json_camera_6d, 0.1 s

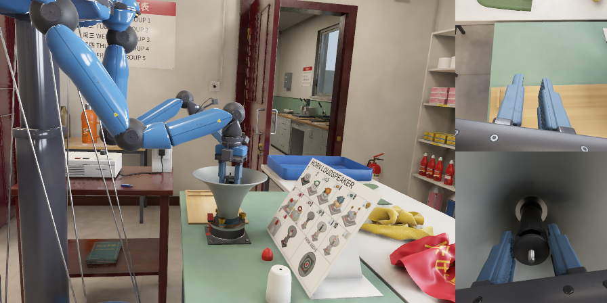R 7 100 1146, -5 98 18, 94 11 -33, 43. L -27 -57 1492, 68 71 19, -3 28 -96, 22. Base. Camera 493, 5 -98 -18
{"right": {"position": [0.007, 0.100, 1.146], "rotation": [0.348, -0.153, 0.925, 0.936, 0.111, -0.334], "gripper": 0.043}, "left": {"position": [-0.027, -0.057, 1.492], "rotation": [0.737, -0.642, -0.209, -0.025, 0.283, -0.959], "gripper": 0.022}, "base": [0.000, 0.000, 0.000]}

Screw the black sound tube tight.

{"right": {"position": [0.007, 0.100, 1.146], "rotation": [-0.072, -0.186, 0.980, 0.996, 0.038, 0.080], "gripper": 0.043}, "left": {"position": [-0.027, -0.057, 1.492], "rotation": [0.736, -0.643, -0.210, -0.025, 0.284, -0.959], "gripper": 0.022}, "base": [0.000, 0.000, 0.000]}
